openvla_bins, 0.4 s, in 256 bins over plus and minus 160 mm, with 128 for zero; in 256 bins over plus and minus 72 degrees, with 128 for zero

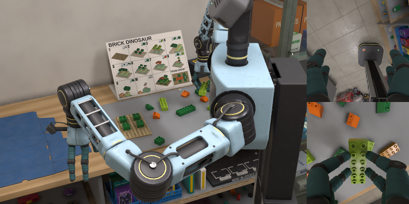R 236 -73 1896, 6 87 50, 96 9 -28, 24, tips 18 -20 130, 19 21 131, -19 21 131, -19 -20 131. L -197 172 1166, 4 87 49, 9 -49 87, 112, tips 19 66 131, 19 -66 131, -19 -66 131, -19 66 131. Base. Camera 1012, -4 -87 -49

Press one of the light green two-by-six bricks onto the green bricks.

36 144 109 129 157 145 22 128 128 128 128 128 128 128 128 128 128 128 128 128 128 128 128 128 128 255 128 128 128 128 128 128 128 128 128 128 128 128 128 128 128
